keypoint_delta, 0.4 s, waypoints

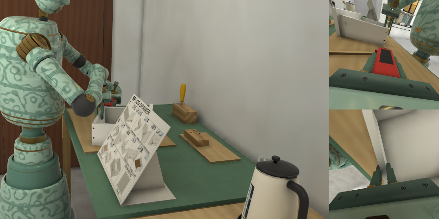R -274 548 1671, 4 100 0, 100 -4 0, 14. L -274 583 2001, 0 12 -99, -100 -1 0, 42. Base. Camera 644, 2 28 96, 100 -7 0

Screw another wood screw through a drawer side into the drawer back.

R501501500512500500486501500 L501495490511500499490500499 B500500500
